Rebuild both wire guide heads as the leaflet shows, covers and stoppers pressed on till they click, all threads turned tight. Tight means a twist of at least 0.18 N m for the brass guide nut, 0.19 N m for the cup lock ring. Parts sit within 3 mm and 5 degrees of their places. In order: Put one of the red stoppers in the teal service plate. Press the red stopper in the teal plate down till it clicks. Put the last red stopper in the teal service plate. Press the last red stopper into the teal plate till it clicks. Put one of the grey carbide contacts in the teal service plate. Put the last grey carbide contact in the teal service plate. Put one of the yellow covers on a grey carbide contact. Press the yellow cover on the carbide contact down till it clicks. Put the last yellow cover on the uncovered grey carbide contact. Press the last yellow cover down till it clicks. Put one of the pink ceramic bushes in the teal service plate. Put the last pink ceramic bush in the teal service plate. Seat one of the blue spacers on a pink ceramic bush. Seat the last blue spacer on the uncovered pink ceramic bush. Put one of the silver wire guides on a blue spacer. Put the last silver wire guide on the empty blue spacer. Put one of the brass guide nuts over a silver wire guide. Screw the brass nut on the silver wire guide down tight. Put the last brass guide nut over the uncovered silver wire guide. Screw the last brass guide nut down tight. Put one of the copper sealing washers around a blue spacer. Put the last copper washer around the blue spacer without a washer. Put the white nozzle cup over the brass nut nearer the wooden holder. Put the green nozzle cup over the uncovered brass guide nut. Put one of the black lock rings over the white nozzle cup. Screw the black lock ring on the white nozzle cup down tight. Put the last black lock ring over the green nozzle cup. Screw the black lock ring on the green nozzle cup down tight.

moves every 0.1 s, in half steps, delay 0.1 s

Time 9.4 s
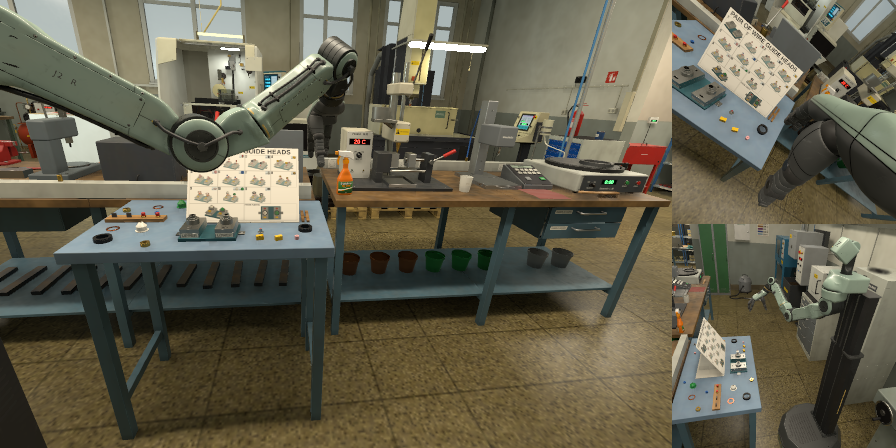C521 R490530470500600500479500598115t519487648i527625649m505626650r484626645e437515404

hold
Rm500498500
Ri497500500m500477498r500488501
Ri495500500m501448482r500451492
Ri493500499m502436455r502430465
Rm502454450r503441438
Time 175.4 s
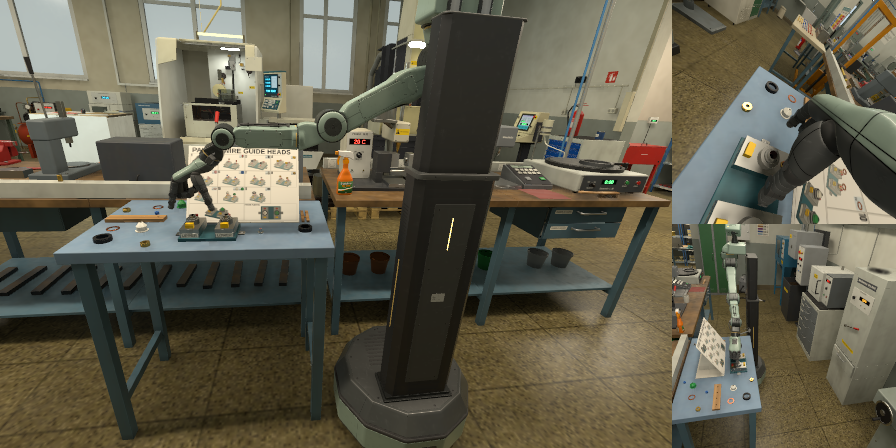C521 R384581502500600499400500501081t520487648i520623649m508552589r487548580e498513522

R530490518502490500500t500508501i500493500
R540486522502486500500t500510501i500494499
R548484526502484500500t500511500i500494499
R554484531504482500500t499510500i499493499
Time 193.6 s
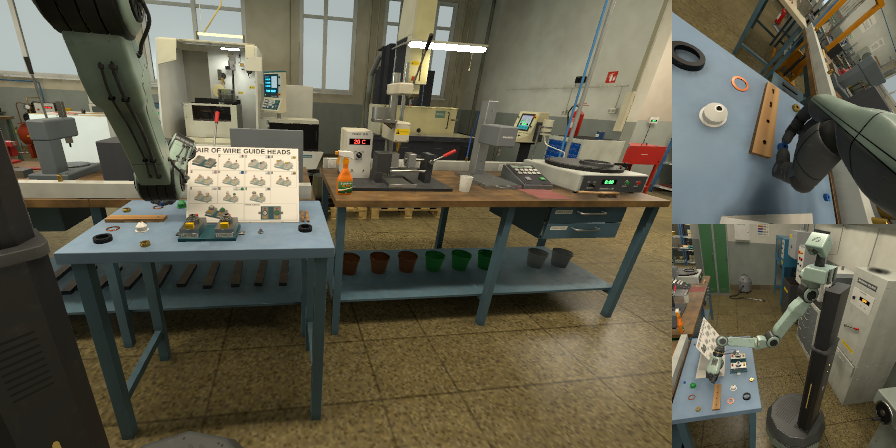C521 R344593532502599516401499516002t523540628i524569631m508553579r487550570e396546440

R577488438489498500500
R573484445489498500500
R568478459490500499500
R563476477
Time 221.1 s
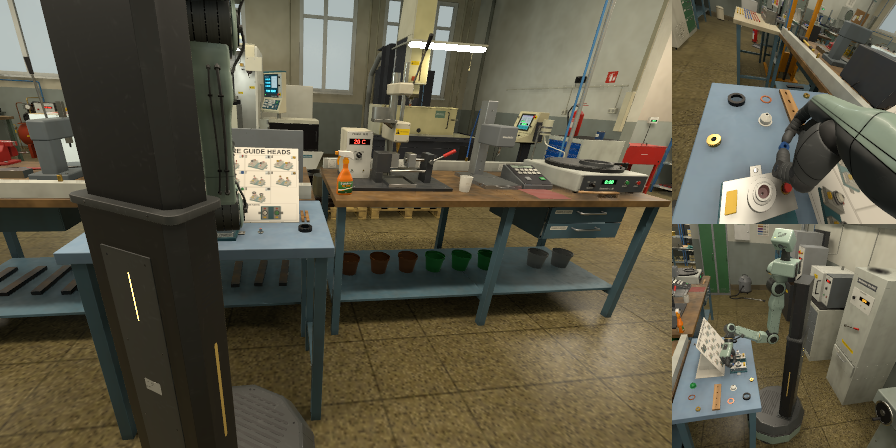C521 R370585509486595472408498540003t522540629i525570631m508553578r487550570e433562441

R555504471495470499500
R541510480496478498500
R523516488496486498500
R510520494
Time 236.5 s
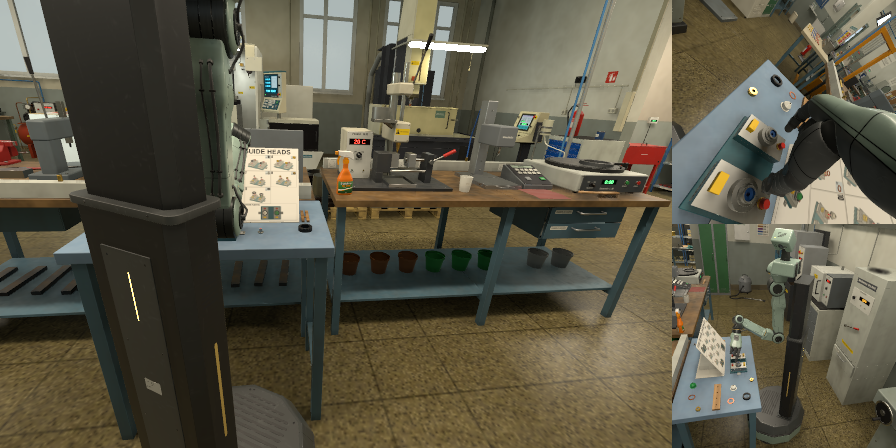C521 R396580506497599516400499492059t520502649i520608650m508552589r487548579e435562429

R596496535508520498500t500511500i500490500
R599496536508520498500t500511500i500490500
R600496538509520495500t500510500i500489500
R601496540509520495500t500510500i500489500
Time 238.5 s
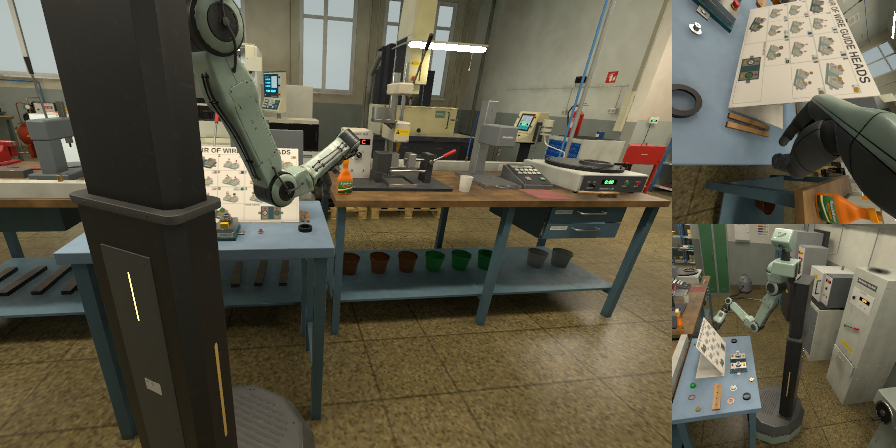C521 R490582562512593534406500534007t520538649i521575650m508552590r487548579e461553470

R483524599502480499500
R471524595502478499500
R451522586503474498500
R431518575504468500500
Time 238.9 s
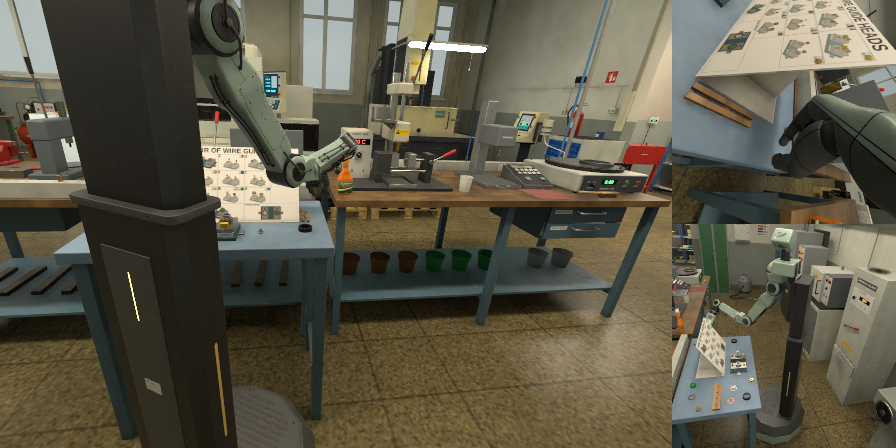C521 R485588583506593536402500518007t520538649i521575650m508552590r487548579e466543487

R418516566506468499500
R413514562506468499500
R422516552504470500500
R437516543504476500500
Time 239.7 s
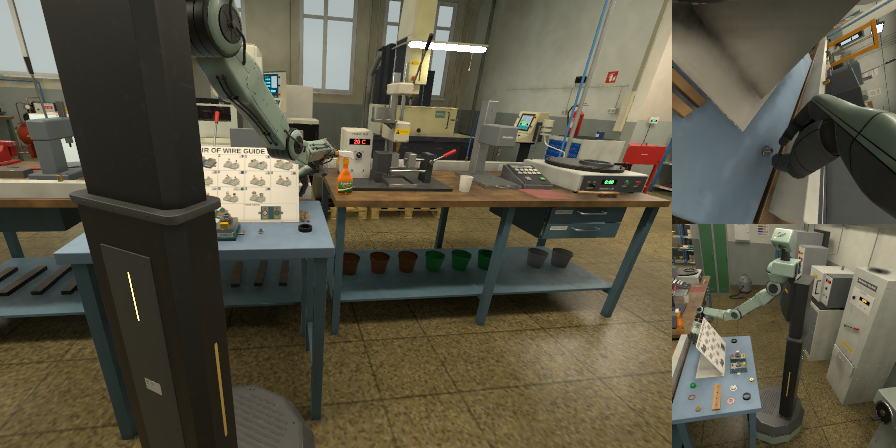C521 R460596602494592540401500485007t520538649i521575650m508552590r487548579e462527510

hold
hold
hold
R500508500
R499518498t500501500i500499500
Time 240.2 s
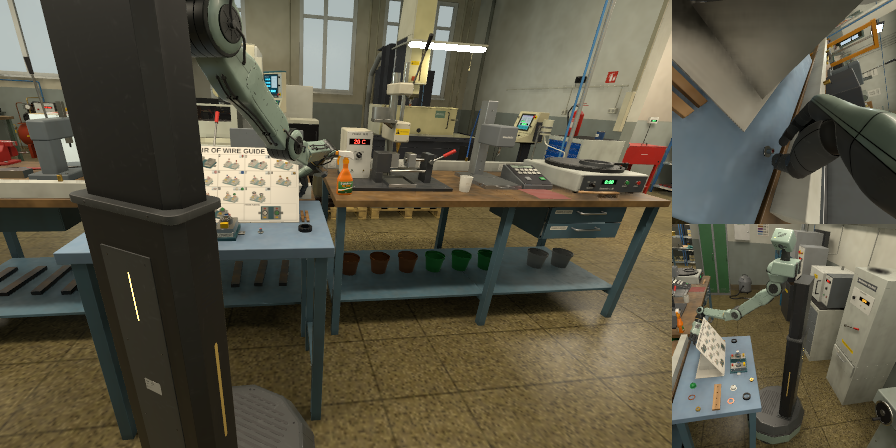C521 R460596602494591540401500485007t520538649i521575650m508552590r487548579e462527509

R499522498
R500520500t500505499i501495499m500500497r500500498
Rt499502500i500498500m499500500r500500501
R500502500t500503499i500497499m499500500r500501500
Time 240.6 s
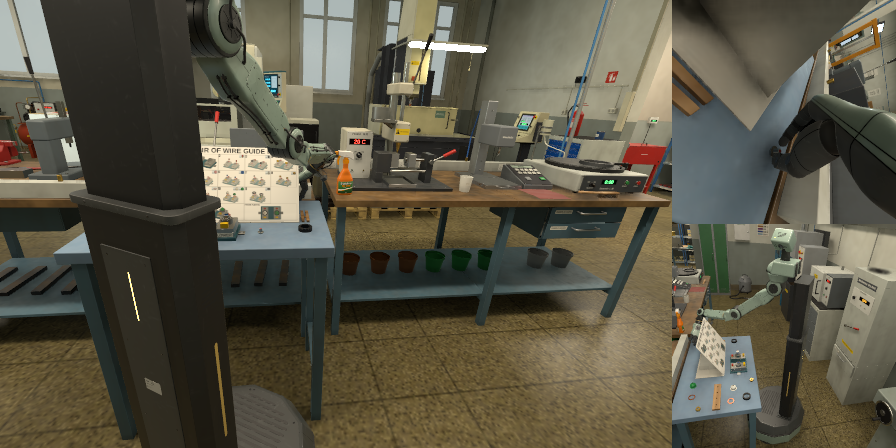C521 R459601602494591540401500485004t520539648i521573650m508552589r487548579e462526510

Rt500499501i500501501m500500502r500500501
Rt500501500i500499500m501500500
Rt500504499i500496499m500500497r500500497
Rt500502500i500498500m500501500r500500501
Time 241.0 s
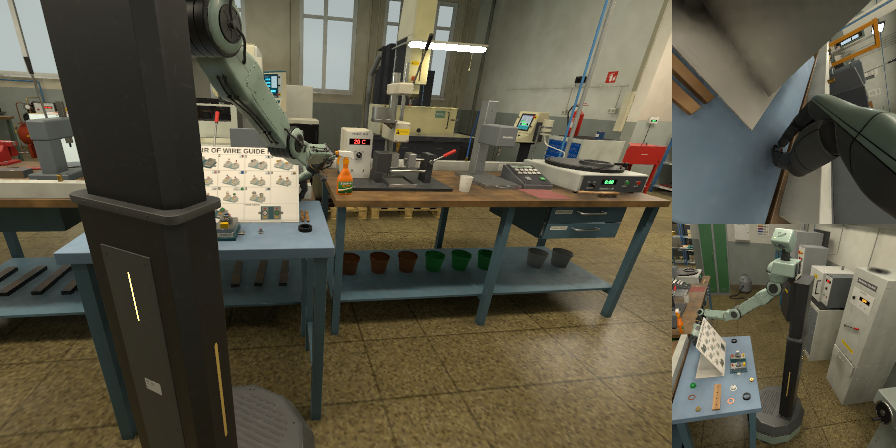C521 R459601602494591540401500485001t520541648i521571650m508552589r487548579e462526510

Rt500503501i500497501m500500501r500500501
Rt500501500i500499500
Rt501504498i501496498m500500497r500500497
Rm500500496
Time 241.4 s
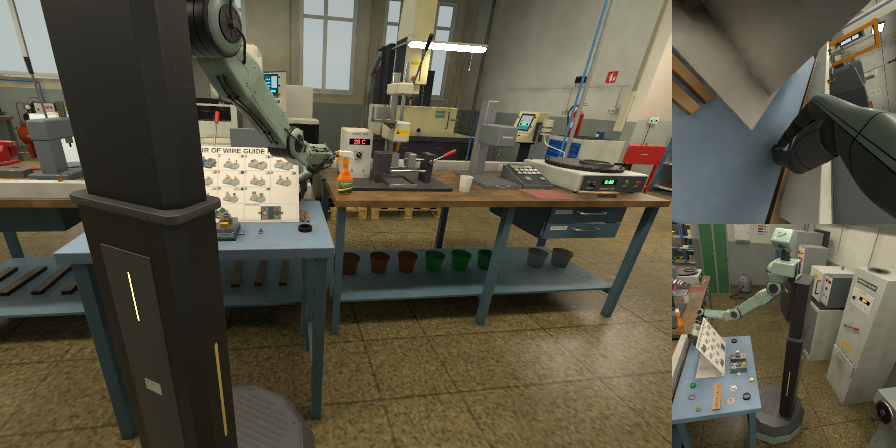C521 R459601602494591540401500485000t520543649i521569650m508552589r487548579e462526510

Rt500507498i501494498r500500496
Rm500500496r500500497
Rt500506499m500500496r500500497
Rm500500496r500500497
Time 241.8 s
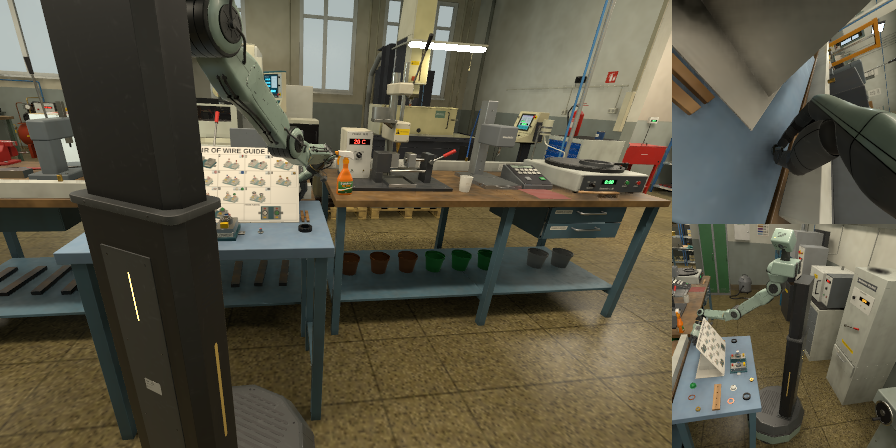C521 R459601602494591540401500485000t519545648i522569650m508553584r487549575e462526510

R500498500m500500496r500501497
R500488500
R503476498m500501497r500501498
R513462490
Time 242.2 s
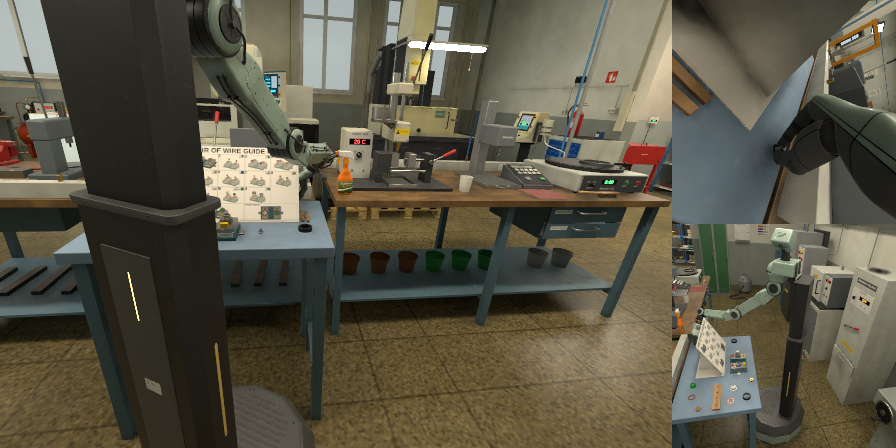C521 R460599602494591540401500485000t519544648i522569650m508553579r487549571e462527510

R525452480r500501498
R550464463503500501500
R571484448503502501500
R579496434501504502500
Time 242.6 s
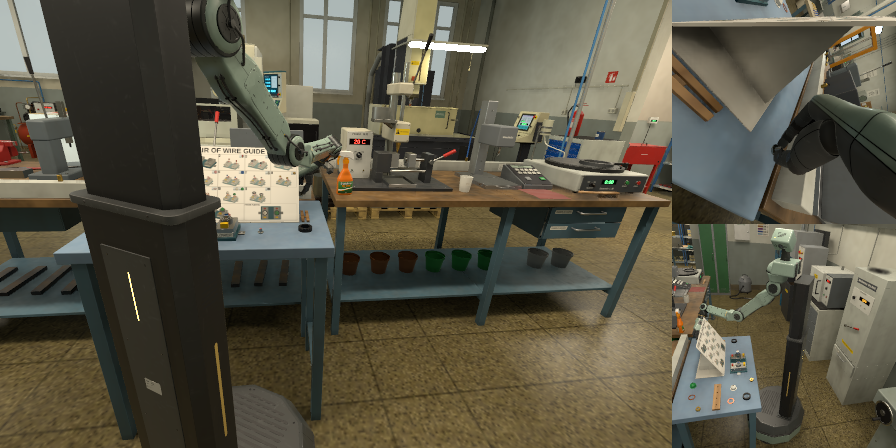C521 R468591596494591542401501486000t519545648i522569650m508554578r487550569e464531505

R579496426503504501500
R571496417503504501500
R559494408503506501500
R542492402503510501500
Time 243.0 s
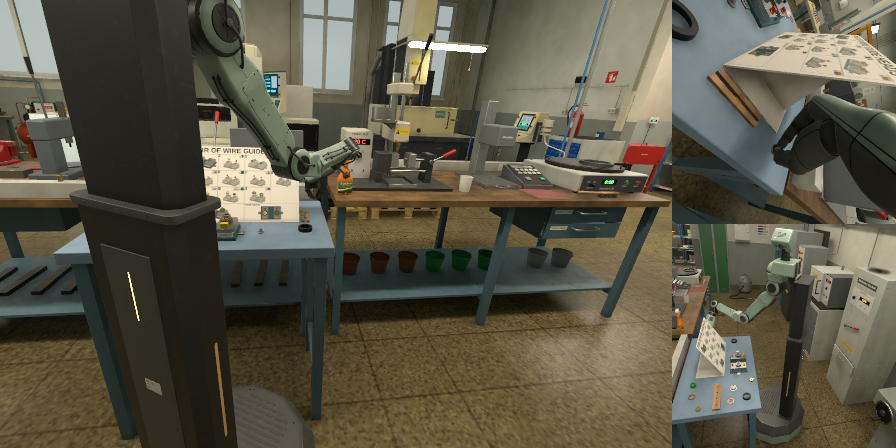C521 R484590579495590544401500489000t519545648i522569650m508554578r487551569e469539492

R525492398503512501500
R505494399502514499500
R486496403500516500500
R463496408498514501500
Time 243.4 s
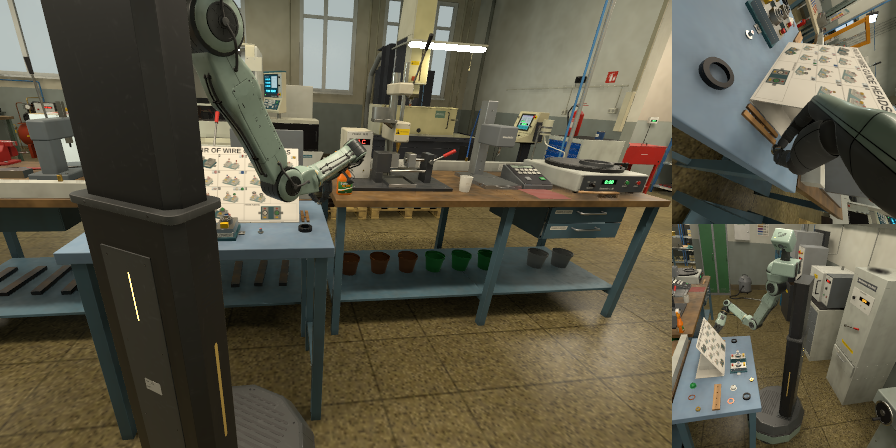C521 R489588560499588547400500498000t519545648i522569650m508554578r487551569e465550474

R441496414498510501500
R423496427
R412494439497500502500
R405492450497496502500
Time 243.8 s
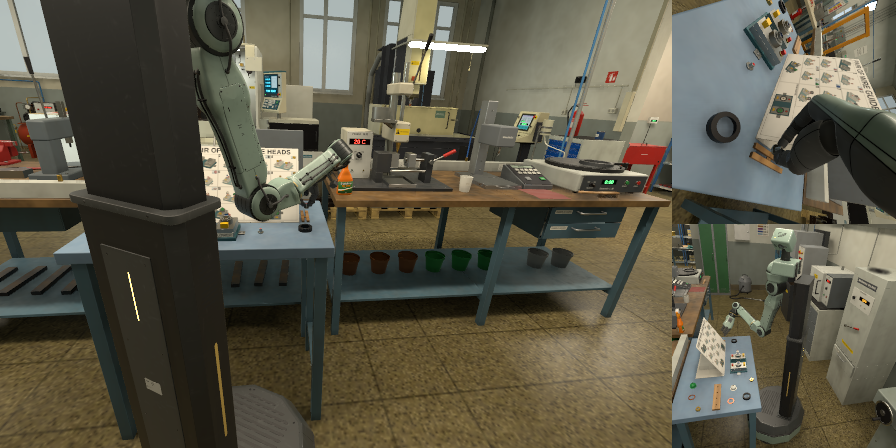C521 R475586539503589546400500506000t519545648i522569650m508554578r487551569e451559457

R400490458498492501500
R397490462498488501500
R397490462498488501500
R397492462499486503500
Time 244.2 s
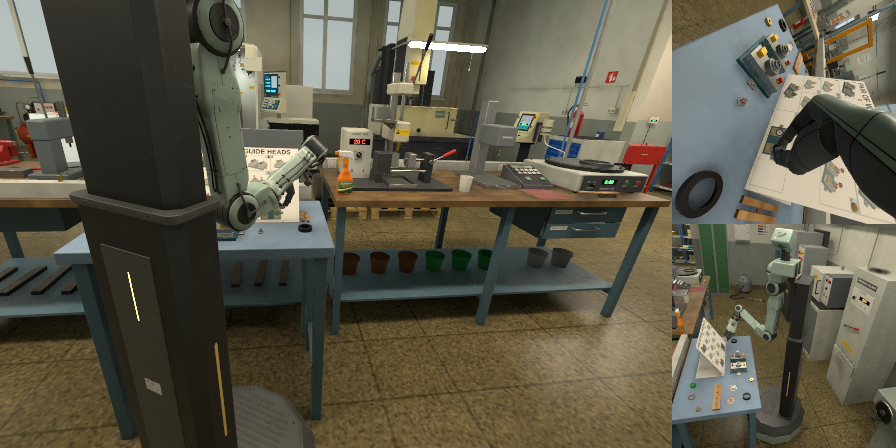C521 R453584530501589545400501500000t519545648i522569650m508554578r487551569e439562445

R399492460499482503500
R400492462499480503500
R399492460497478502500
R400492458497474502500
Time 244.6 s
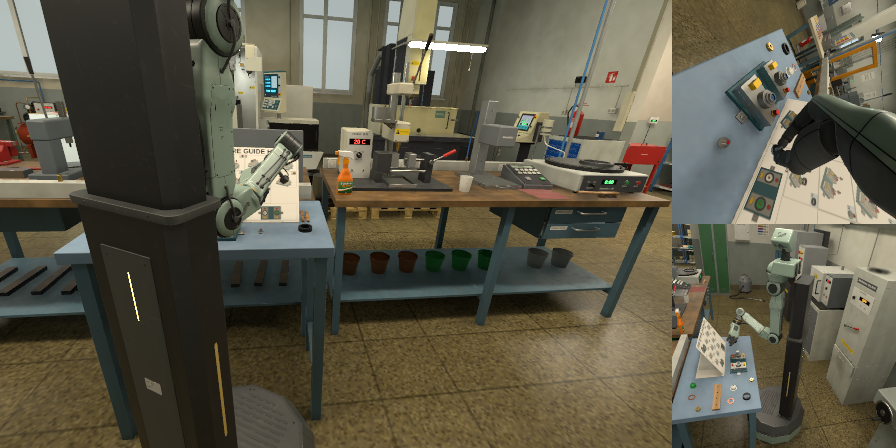C521 R433582522496589545401501489000t519545648i522569650m508554578r487551569e432562434

R401492457498470504500
R402492458498468504500
R403492456498468501500t502506499
R403492456498468501500
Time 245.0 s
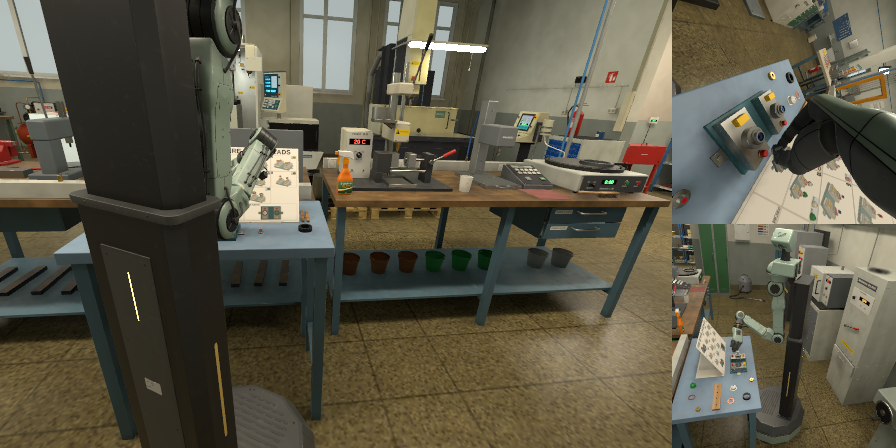C521 R408580512486591540406501466000t519545648i522569650m508554578r487551569e432562427

R404492457497466502500
R414498463497470502500
R431506471498476504500
R456514482498484504500
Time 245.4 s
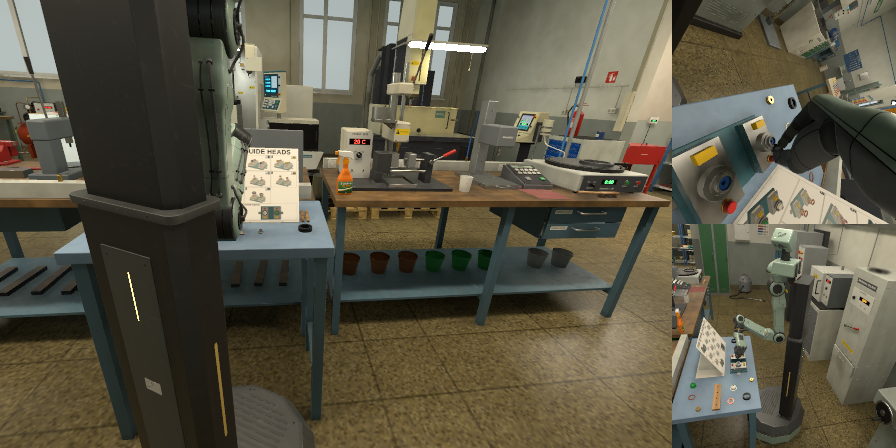C521 R389579503479591535416502446000t520545649i522569650m508554578r487551569e435562427

R480518491
R495514499
hold
hold
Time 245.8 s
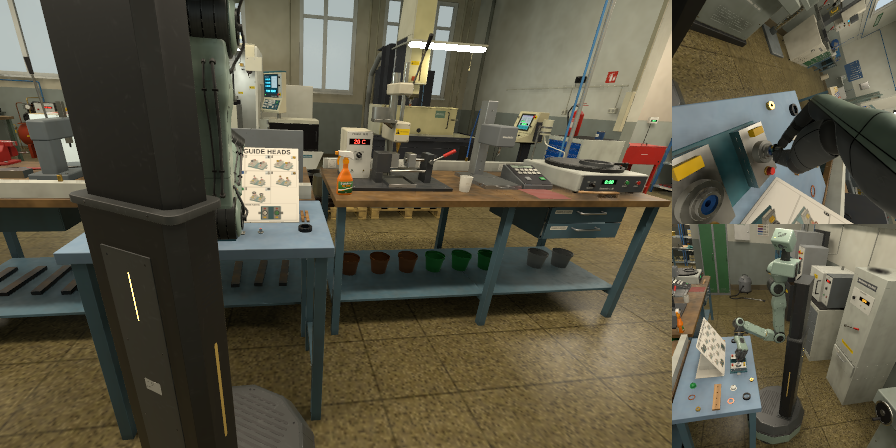C521 R384582501476591533419500442000t520545649i522569650m508554578r487551569e436562426

hold
hold
R500502500
R500504500
R501504502
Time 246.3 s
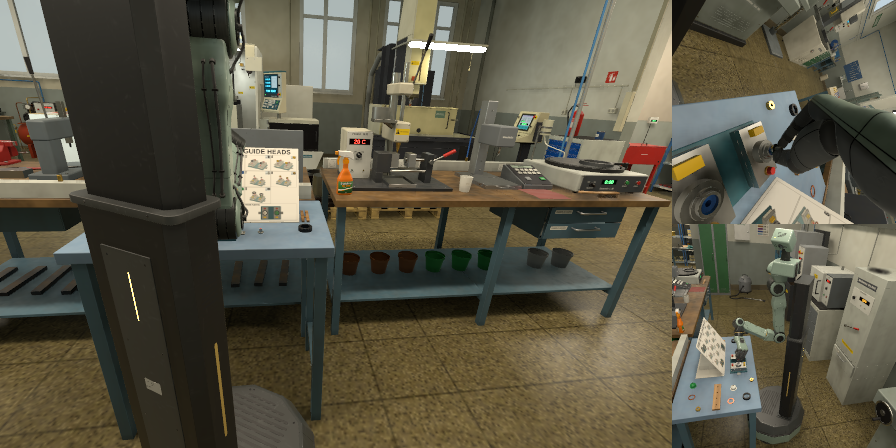C521 R384582501476591533419500442000t520545649i522569650m508554578r487551569e436562426

R501504502
R498506501
R496506500
R497506499
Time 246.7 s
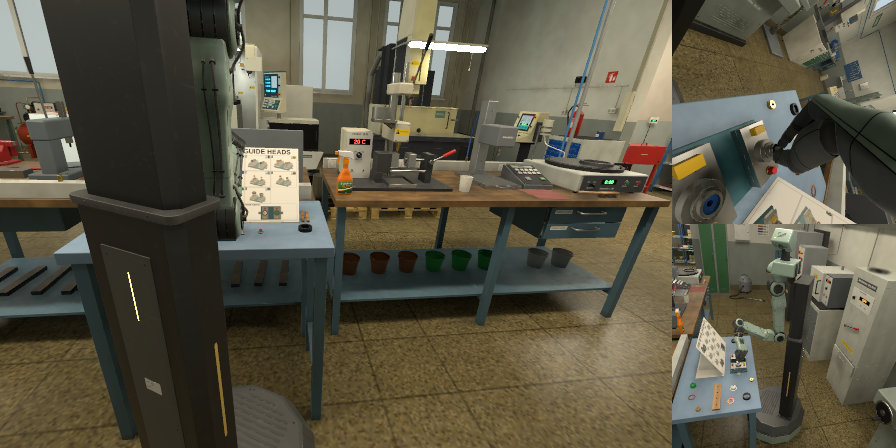C521 R384583501476591533419500442000t520545649i522569650m508554578r487551569e436562426

R500506500
hold
hold
hold
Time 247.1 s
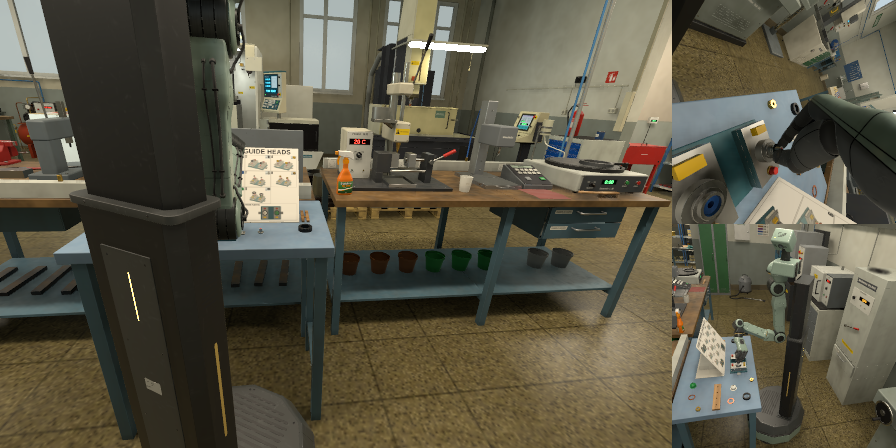C521 R384584501476591533419500442000t520545649i522569650m508554578r487551569e436561426

Rt500503499i500497499
Rt500501500i500500501
Rt500499500i500501500
hold
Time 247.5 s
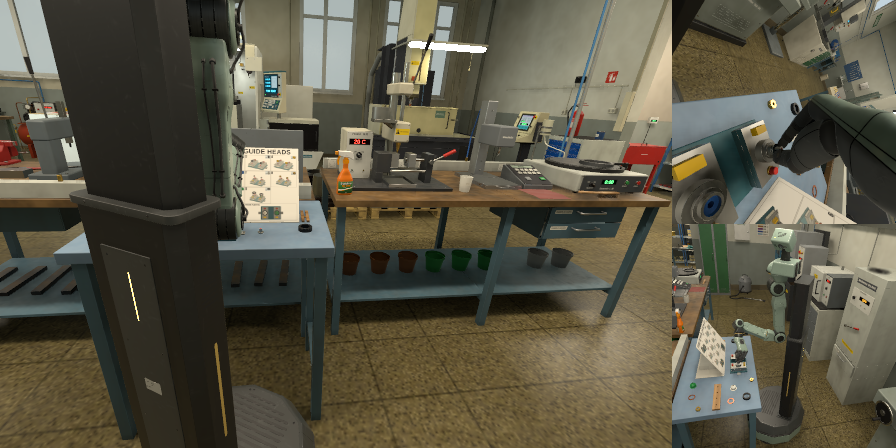C521 R384584501476591533419500442000t520544649i522569650m508554578r487551569e436562426

Rt500499500i500501499
Rt500499500i500502500
Rt500496500i499505500
Ri499503500
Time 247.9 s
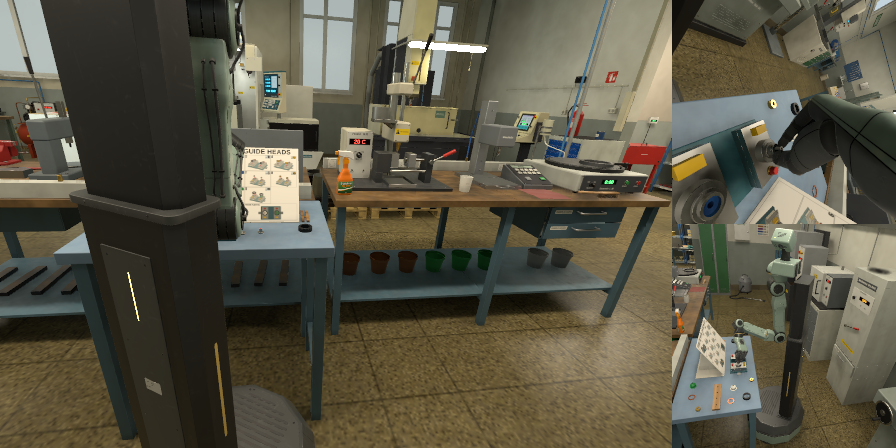C521 R384584501476591533419500442001t520542649i522571650m508554578r487551569e436562426

Rt500496500m500500502r500499502
Ri500501500r500498506
Rm500497506r500499507
Rm500499505r500499507
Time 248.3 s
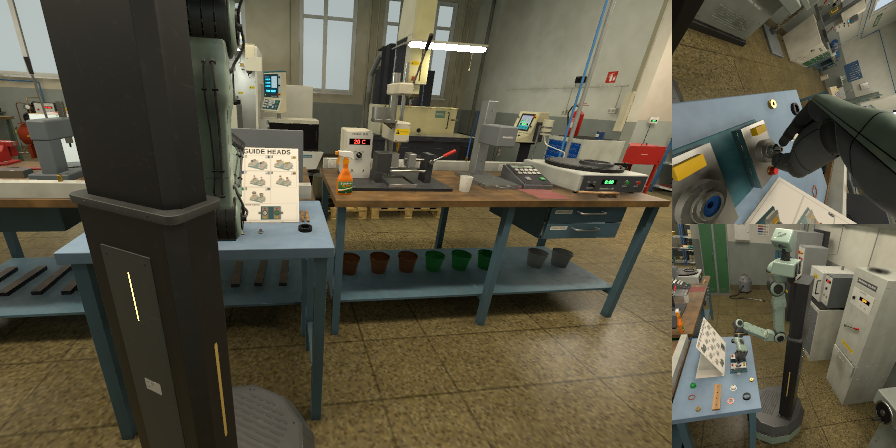C521 R384584501476591533419500442007t520538649i521574650m508554580r487549573e436562426

hold
Rm500500503r500500503
Rm500500503
R500494500r500500501
R500484500m500500503
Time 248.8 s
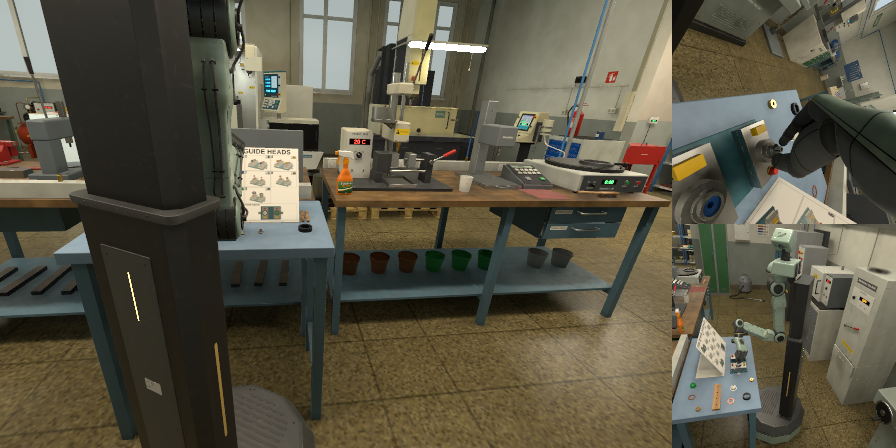C521 R384584501476591533419500442006t520538649i521575650m508552586r487549579e436562426

R500476500
R500474500m499501502
R500480500
hold
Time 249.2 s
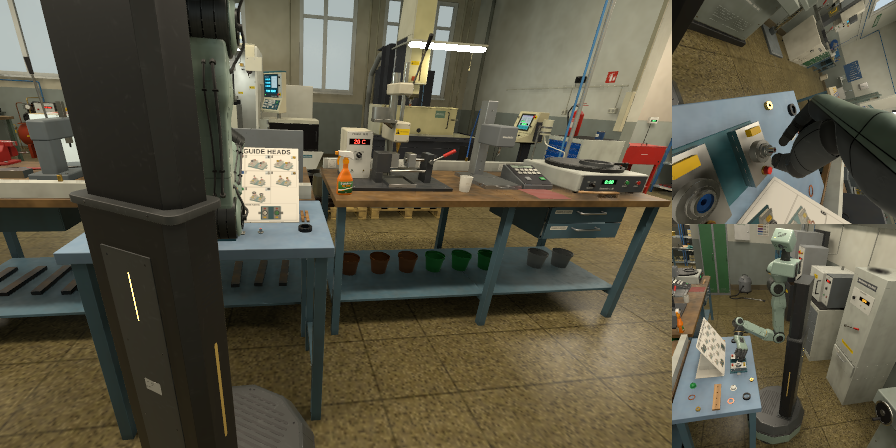C521 R384580501476591533419500442006t520538649i521575650m508552589r487548580e436562428

R500498500m500500501
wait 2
B500500498
B500500490
B500500480
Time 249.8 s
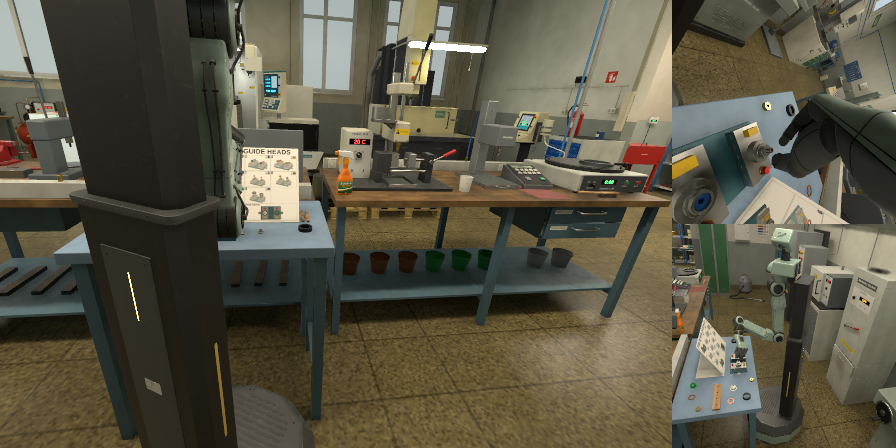C521 R384579501476591533419500442006t520538649i521575650m508552590r487548580e436562428

B500500469
B500500460
R503500501 B500500453
B500500447
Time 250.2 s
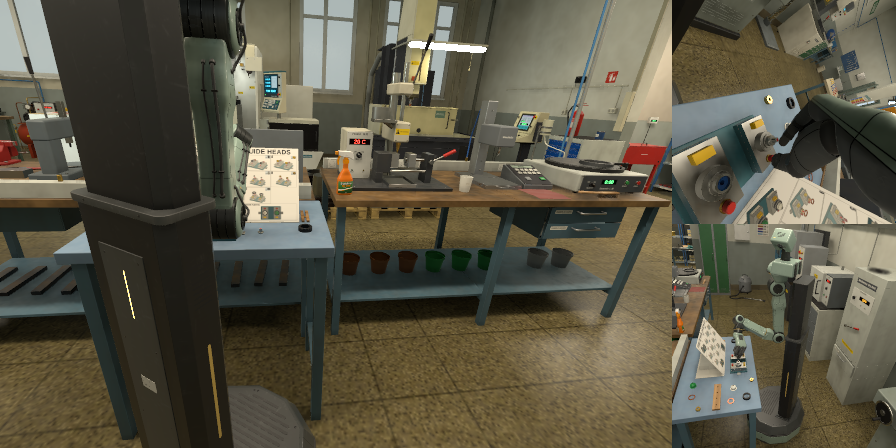C521 R390579504478591535415500448006t520538649i521575650m508552590r487548580e437562427

B500500441
B500500438
B500500438
B500500439
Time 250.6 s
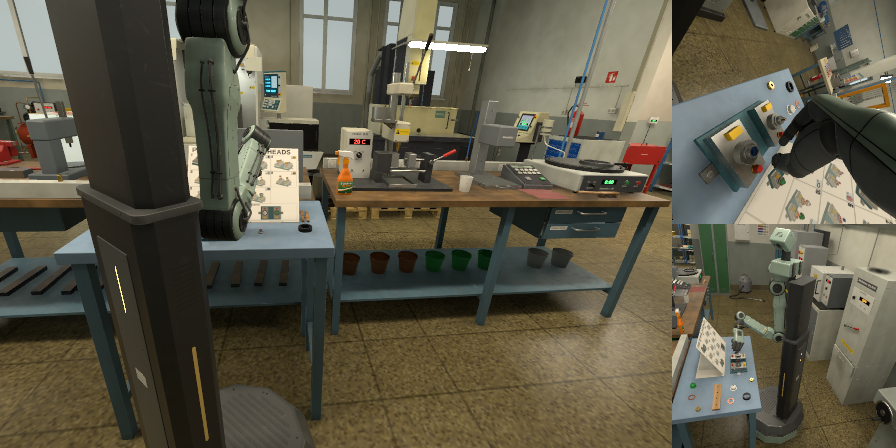C521 R407579509485591538406500465006t520538649i521575650m508552590r487548580e438562426

B500500441
B499500445
B499500451
B500500458
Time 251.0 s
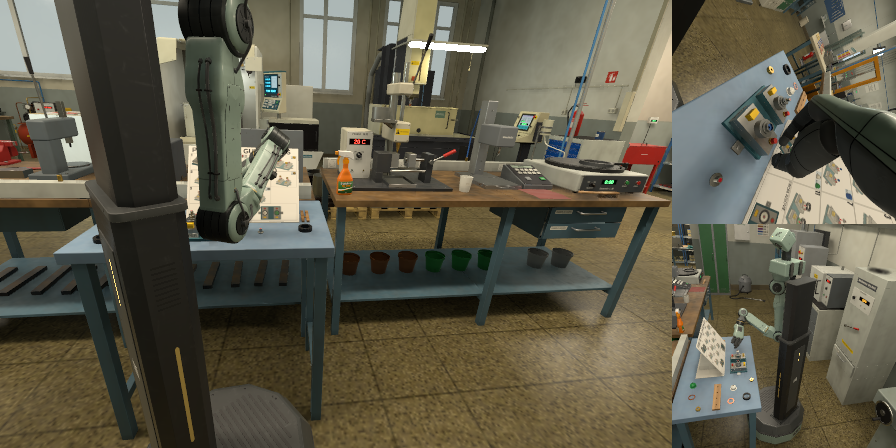C521 R424579511493591540402500483007t520538649i521575650m508552590r487548580e439562423

B500500467
B500500477
R499500502 B500500488
R497500501 B498500496
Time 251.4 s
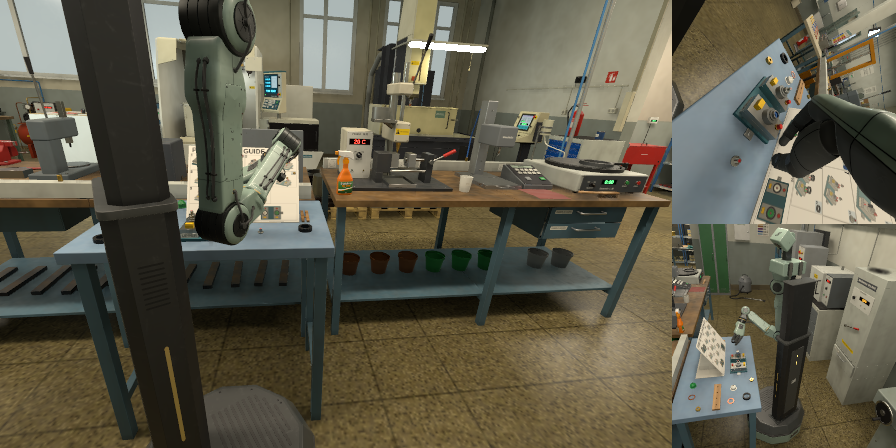C521 R434579511497591541400500493007t520538649i521575650m508552590r487548580e439562422

B493500500
B485500501
B476500500
B467500499
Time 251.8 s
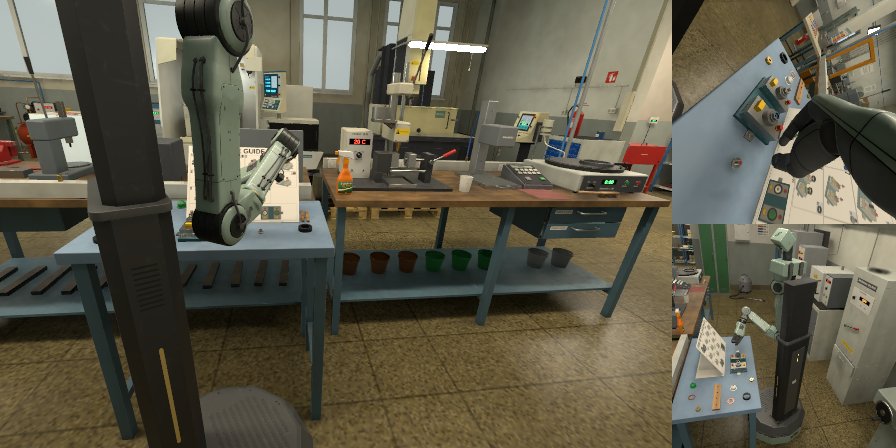C521 R432579510497591541400499494007t520538649i521575650m508552590r487548580e437562420

B460500498
B454500498
B449500499
B445500499
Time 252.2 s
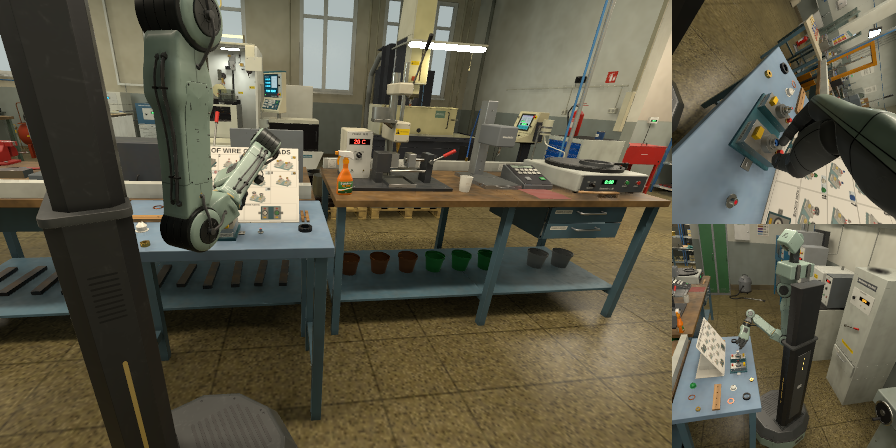C521 R420579501497591541400500494007t520538649i521575650m508552590r487548580e423562410

B442500499
B440500500
B439500500
B439500500
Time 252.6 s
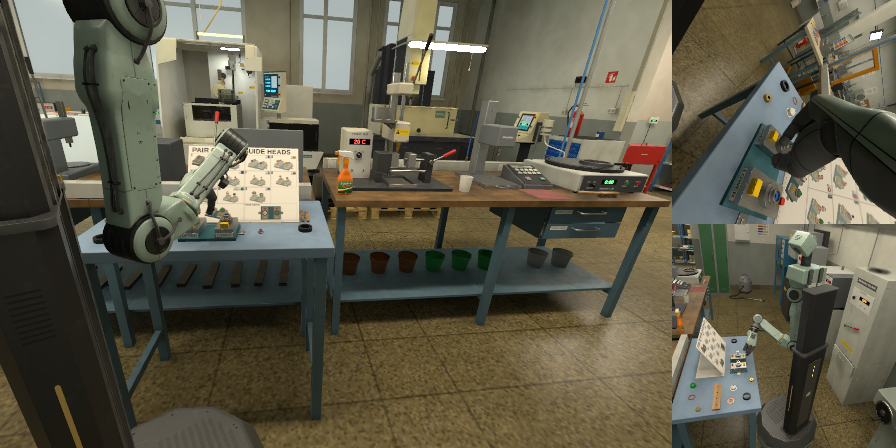C521 R400579486497591541400500494007t520538649i521575650m508552590r487548580e402562395

B441500500
B444500500
B449500500
B455500500
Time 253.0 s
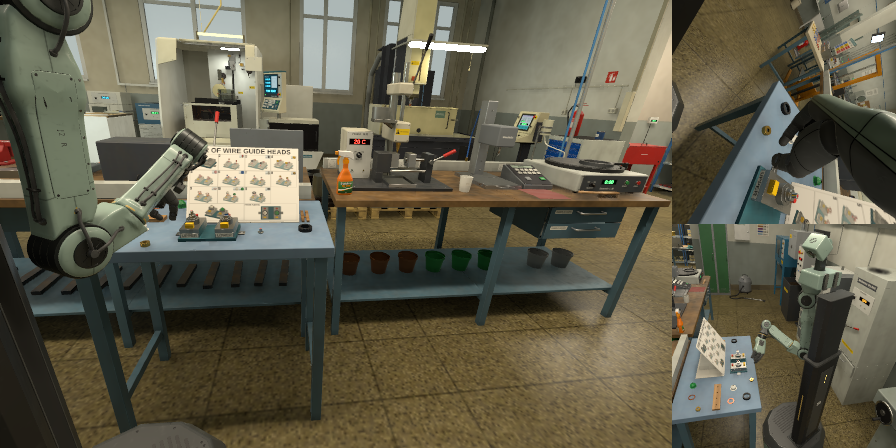C521 R376579469497591541400500494007t520538649i521575650m508552590r487548580e381562380

B461500500
B469500500
B476500500
B484500500
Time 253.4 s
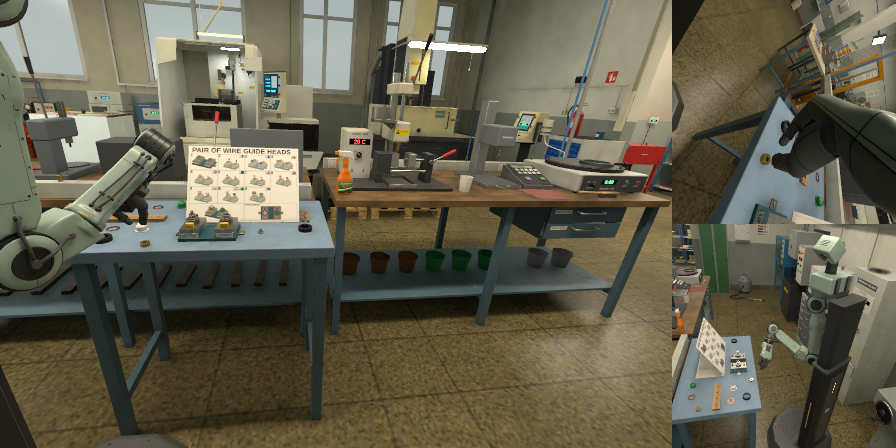C521 R363579459497591541400500494007t520538649i521575650m508552590r487548580e367562369

B493500501
hold
hold
B500500500 E496500
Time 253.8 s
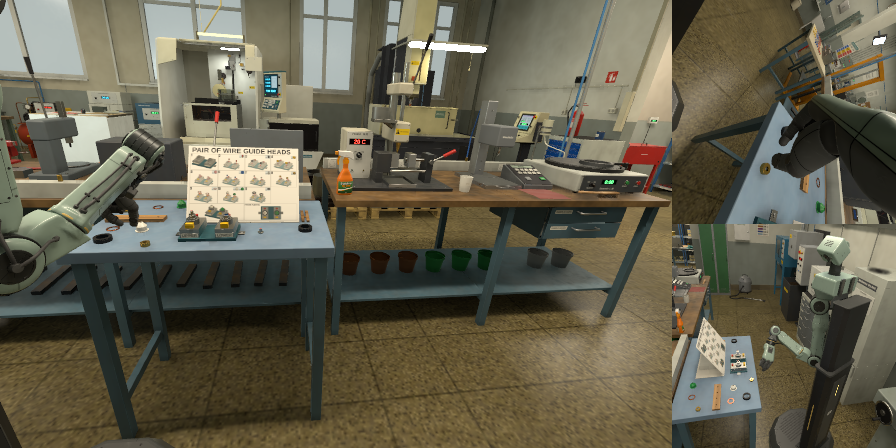C521 R358579456498591541400500494007t520538649i521575650m508552590r487548580e364562367

E477503
E446506
E412510
E384513
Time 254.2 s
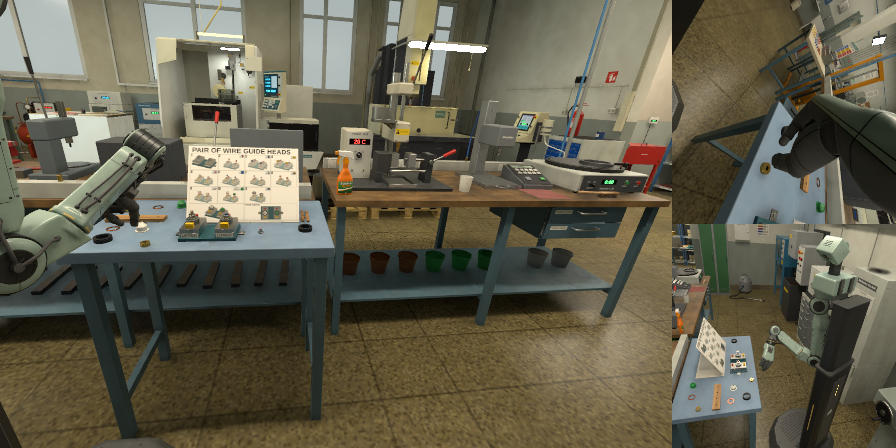C521 R359579456497591541400500494007t520538649i521575650m508552590r487548580e364562367

E367516
E363516
E373515
E395512
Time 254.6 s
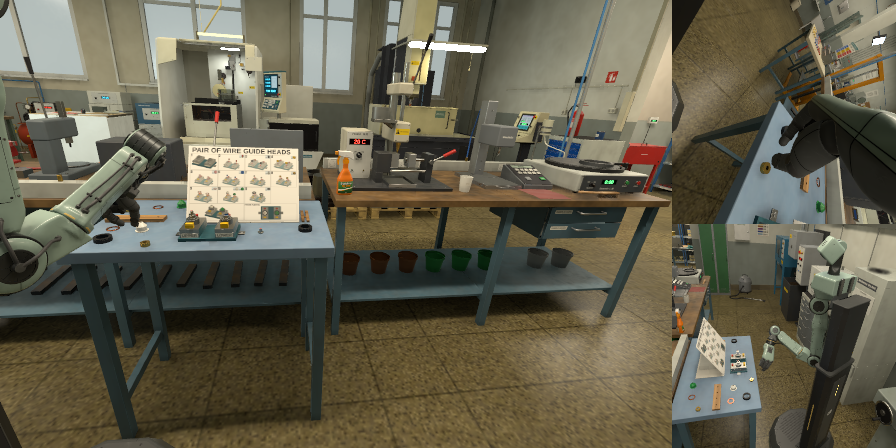C521 R359579456497591541400500494007t520538649i521575650m508552590r487548580e364562367

E428508
hold
hold
hold
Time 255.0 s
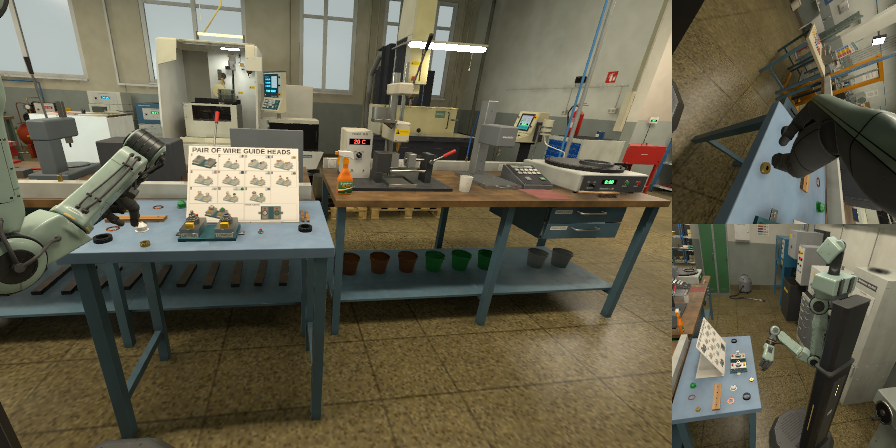C521 R359579456497591541400500494007t520538649i521575650m508552590r487548580e364562367

hold
hold
hold
hold
R509500506
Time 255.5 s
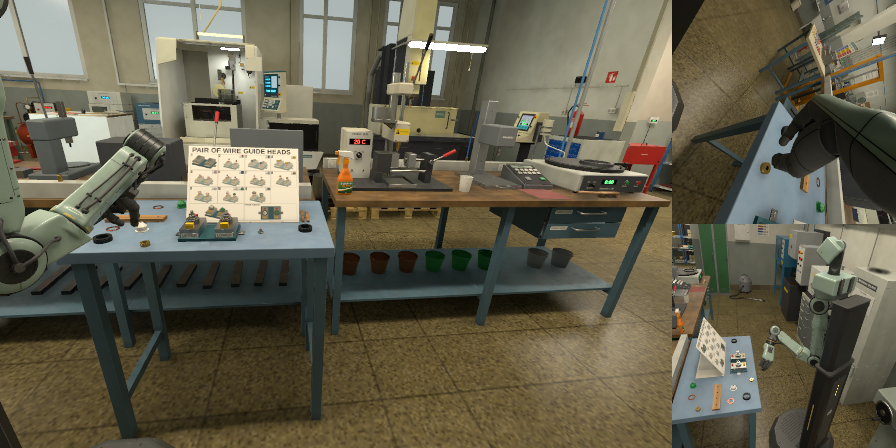C521 R359579456497591541400500494007t520538649i521575650m508552590r487548580e364562367

R518500514500502500500
R534500528500506500500
R551500541499508498500
R566500553499510498500
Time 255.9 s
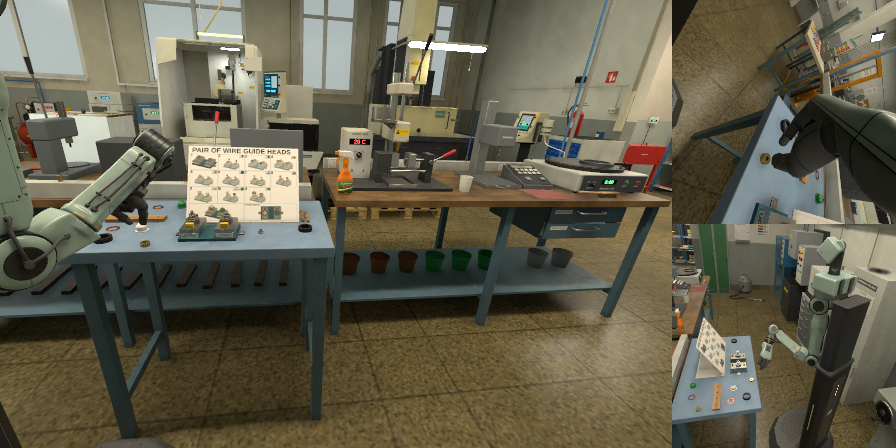C521 R364579460498591541400500497007t520538649i521575650m508552590r487548580e365562371

R576500561500512500500
R581500565500512500500
R581500565499512498500
R581498565499514498500
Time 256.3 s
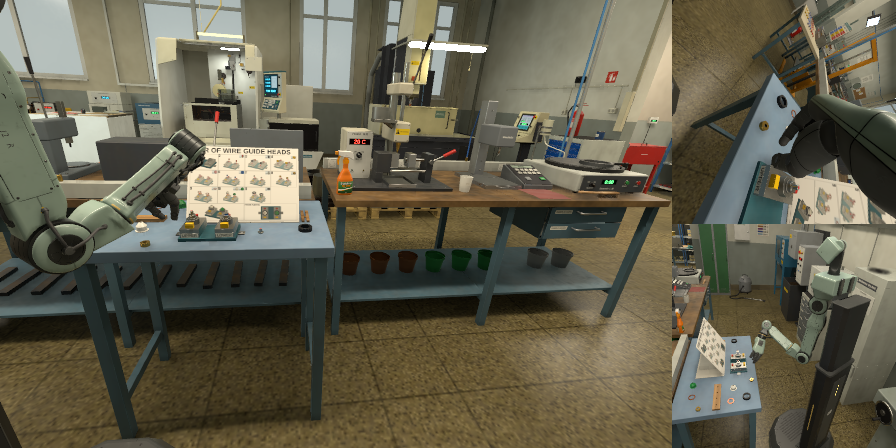C521 R381579474501591540400499505007t520538649i521575650m508552590r487548580e372562385

R581498565501514497500
R581500565501512497500
R579500564500512500500
R581498563499510498500
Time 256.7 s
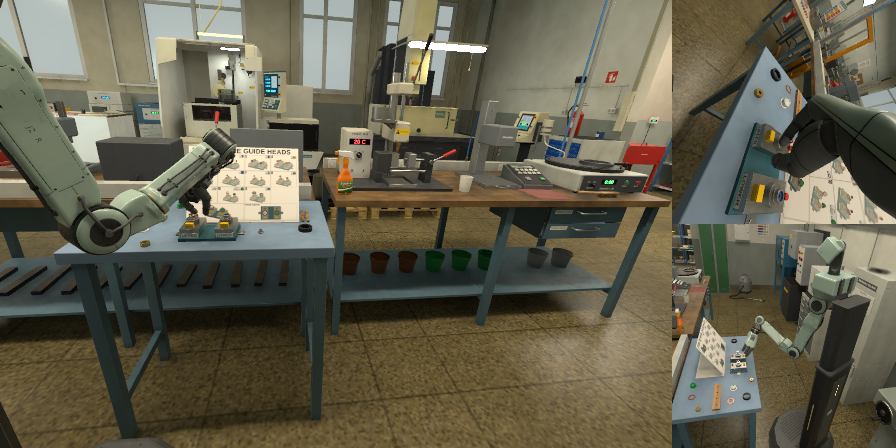C521 R399579488505592539401499514007t520538649i521575650m508552590r487548580e382558399

R582496560497508499500
R580494554494506499500
R575496545493504500500
R566508534491500501500
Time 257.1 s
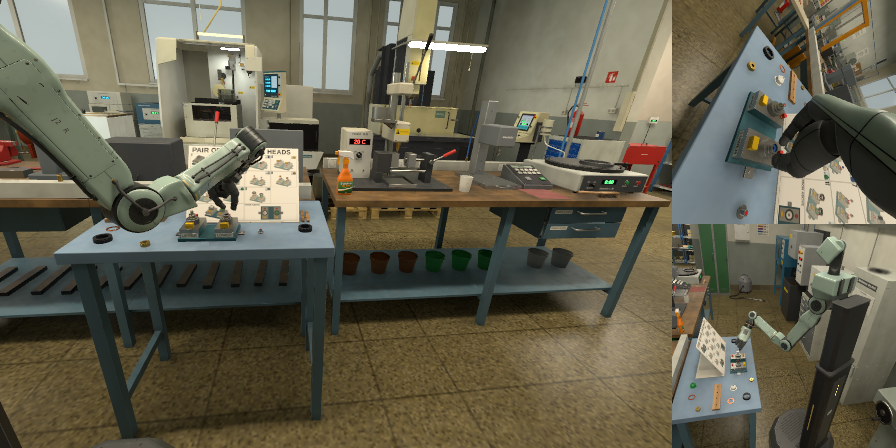C521 R415578500506593536402499519007t520538649i521575650m508552590r487548580e394551413

R560522529488498500500
R554532523488498500500
R549540522491498501500
R546544521491498501500
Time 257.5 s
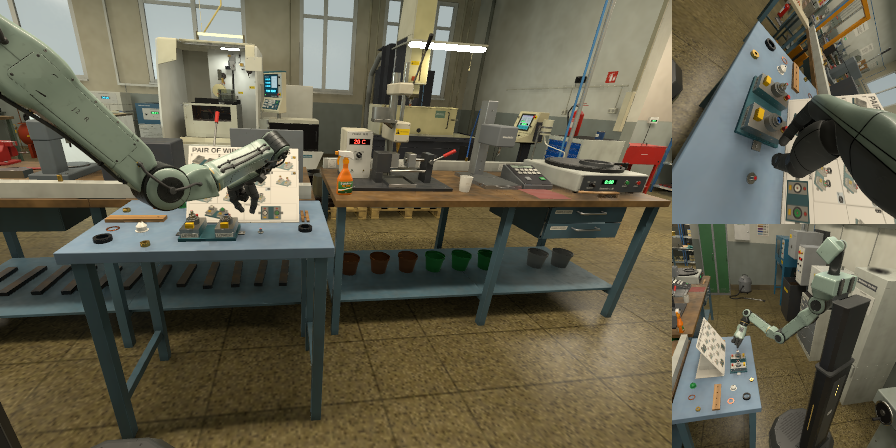C521 R430584507504596527402499518007t520538649i521575650m508552590r487548580e405542423

R541544517493498500500
R535542514494498499500
R522536510496498498500
R509524504
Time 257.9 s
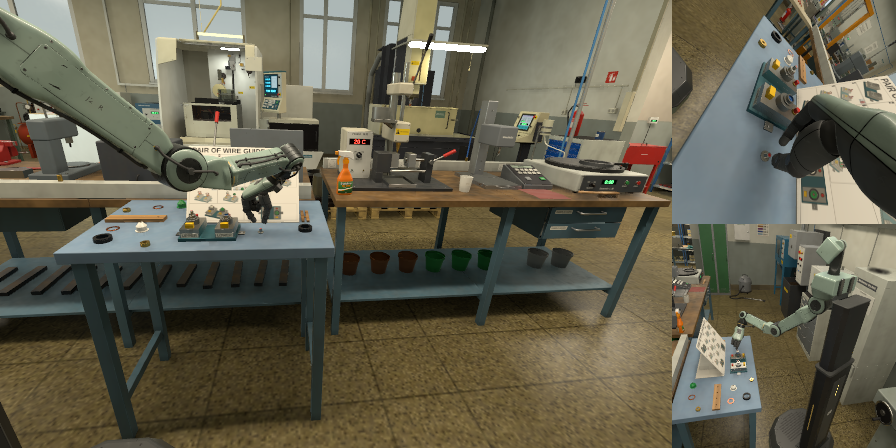C521 R438593510503597522401499516007t520538649i521575650m508552590r487548580e413533431

R500514500
R499504498500502500500
hold
R500500500500500500500
